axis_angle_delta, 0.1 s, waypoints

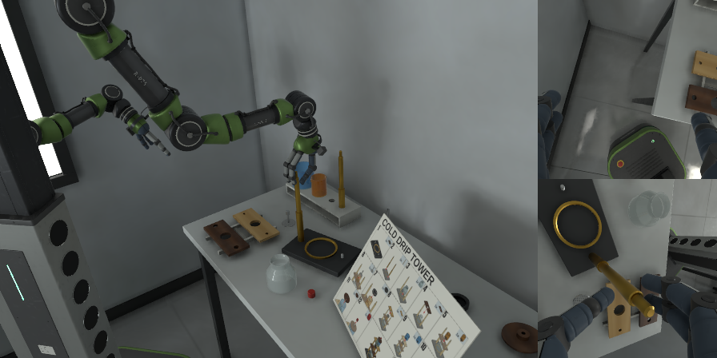R 368 -606 975, -33 26 -91, -70 58 42, 28, tips 0 -22 145, 12 22 147, -12 23 147. L 524 -57 998, 28 -29 -91, -59 -80 7, 126, tips 0 75 145, 12 -74 147, -12 -74 147. Base. Camera -876 -884 1690, 84 25 -48, 23 -97 -10

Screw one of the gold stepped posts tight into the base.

right position: 0.1 0.4 0.0; rotation: 0.00 0.00 1.00 34.9; gripper: 2.8; thumb: 0.0 0.0 0.0; index: 0.0 0.0 0.0; middle: 0.0 -0.1 0.0
left position: 0.0 0.0 0.0; rotation: -0.64 -0.73 0.24 0.1
base: 0.0 0.0 0.0
